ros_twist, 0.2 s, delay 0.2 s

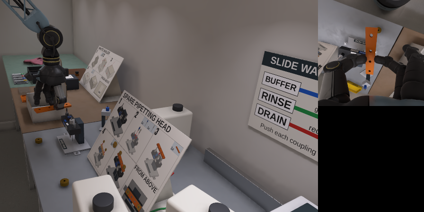R 645 17 161, 0 0 -100, -40 92 0, 18, tips 0 -23 159, 30 95 176, 0 18 160, -30 95 176. Camera 636 -1048 592, 38 85 -37, 92 -37 8

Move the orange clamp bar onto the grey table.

twist: {linear: {x: -0.016, y: -0.151, z: -0.001}, angular: {x: 0.02, y: 0.04, z: 0.65}}
gripper: {position: 0.003}
thumb: {thumb_x: 0.000, thumb_y: 0.000, thumb_z: 0.000}
index: {index_x: 0.000, index_y: 0.000, index_z: 0.000}
middle: {middle_x: 0.000, middle_y: 0.000, middle_z: 0.000}
ring: {ring_x: 0.000, ring_y: 0.000, ring_z: 0.000}
